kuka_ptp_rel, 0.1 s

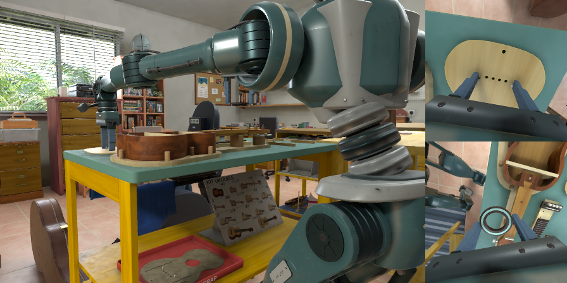R joints 123 -4 -102 89 -55 78 131, 348 110 1016, 0 1 -100, 71 71 0, 69. L joints 82 46 -81 37 84 -88 -86, 572 505 860, 0 0 -100, 97 23 0, 74. Torso joints 333. Base. Camera -491 562 962, 92 -39 -8, -39 -92 0

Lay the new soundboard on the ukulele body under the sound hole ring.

R: PTP_REL {A1 -0.03, A2 -0.04, A3 -0.01, A4 -0.07, A5 0.00, A6 0.02, A7 -0.03}
R: GRIP(66.6)
L: PTP_REL {A1 1.31, A2 0.14, A3 0.27, A4 0.23, A5 -0.40, A6 -1.50, A7 0.07}
L: GRIP(64.2)
